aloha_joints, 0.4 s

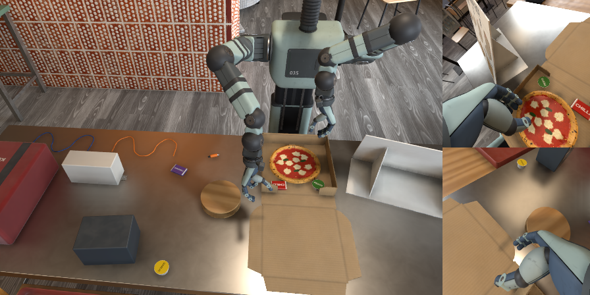R joints 115 21 41 88 42 -11 68, 584 -148 106, 21 64 -74, 16 -77 -62, 62, tips 13 2 105, 20 77 105, 6 77 105, -8 34 56. L joints 132 10 69 133 65 -17 118, 351 45 191, 15 -50 -86, -10 -87 49, 26, tips 13 -20 104, 18 -59 105, 3 -59 105, -11 -59 102. Torso joints 794. Base. Camera 1273 -178 1016, -70 -10 -71, -11 99 -4
[2.309, 0.181, 1.196, 2.321, 1.128, -0.289, 2.055, 0.32, 0.013, -0.020, 0.104, 0.018, -0.059, 0.105, 0.003, -0.059, 0.105, -0.011, -0.059, 0.102, 2.004, 0.372, 0.708, 1.530, 0.728, -0.197, 1.190, 0.77, 0.013, 0.002, 0.105, 0.020, 0.077, 0.105, 0.006, 0.077, 0.105, -0.008, 0.034, 0.056, 0.794, 0.000, 0.000, 0.000]

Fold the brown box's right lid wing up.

[2.304, 0.180, 1.190, 2.308, 1.128, -0.289, 2.042, 0.32, 0.013, -0.020, 0.104, 0.018, -0.059, 0.105, 0.003, -0.059, 0.105, -0.011, -0.059, 0.102, 1.996, 0.367, 0.706, 1.512, 0.725, -0.207, 1.184, 0.77, 0.013, 0.002, 0.105, 0.020, 0.076, 0.105, 0.006, 0.077, 0.105, -0.008, 0.034, 0.056, 0.794, 0.045, -0.029, 0.013]
